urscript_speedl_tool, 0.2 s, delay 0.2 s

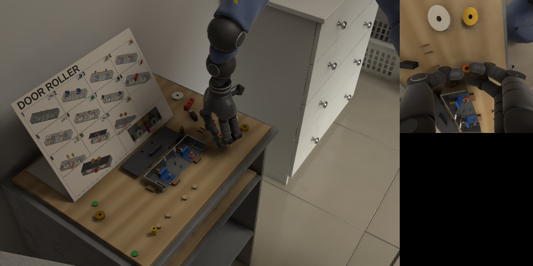R 53 984 1008, 0 100 0, 58 0 -82, 6, tips 0 -16 159, 15 15 161, -15 9 159. Base. Camera 1023, 0 69 72, 100 0 0

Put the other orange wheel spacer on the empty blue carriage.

speedl(in_tool([0.000, -0.002, 0.001, 0.00, 0.00, 0.00]), a=5)
rq_move(255)
set_thumb([0.000, 0.000, 0.000])
set_index([0.000, 0.000, 0.000])
set_middle([0.000, 0.000, 0.000])
set_base([0.000, 0.000, 0.00])
